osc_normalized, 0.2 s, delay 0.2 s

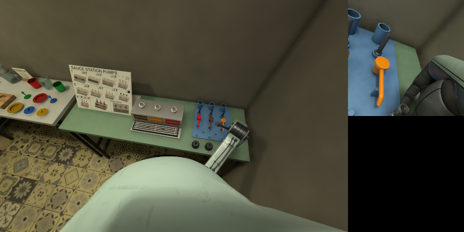R 455 -414 48, 0 0 -100, 66 -75 0, 4, tips 20 39 148, 21 72 150, 8 53 84, -13 48 74. Base. Head -8 56. Camera 100 -10 845, 55 -8 -83, -14 -99 0

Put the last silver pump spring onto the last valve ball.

[0.007, 0.005, 0.125, 0.000, 0.000, 0.000, 1.00, 0.000, 0.000, 0.000, 0.000, 0.000, 0.000, 0.000, 0.000, -0.009, 0.000, 0.000, 0.000, 0.000, 0.000, 0.000, 0.000, 0.000]
